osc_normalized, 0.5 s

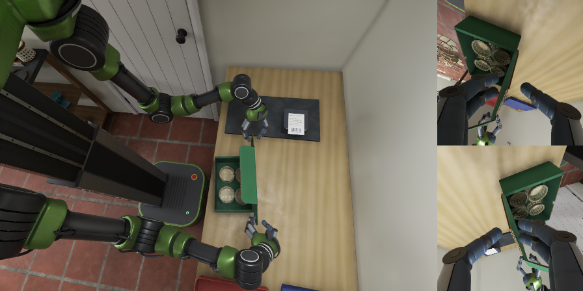R 606 -144 1022, -16 56 -81, -98 2 21, 23, tips 0 -21 145, 12 20 146, -12 20 146. L 555 204 1013, 1 -59 -81, 93 30 -21, 31, tips 0 24 145, 12 -24 146, -12 -25 146. Base. Camera 532 -165 1881, -13 33 -93, 99 15 -9

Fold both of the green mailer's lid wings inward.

[-0.013, 0.048, -0.075, 0.000, 0.000, 0.000, 0.63, 0.000, 0.000, 0.000, 0.000, 0.000, 0.000, 0.000, 0.000, 0.000, -0.001, -0.013, -0.023, 0.000, 0.000, 0.000, 0.71, 0.000, -0.025, -0.004, 0.000, 0.028, 0.001, 0.000, 0.019, -0.001, 0.000, 0.000, 0.000]
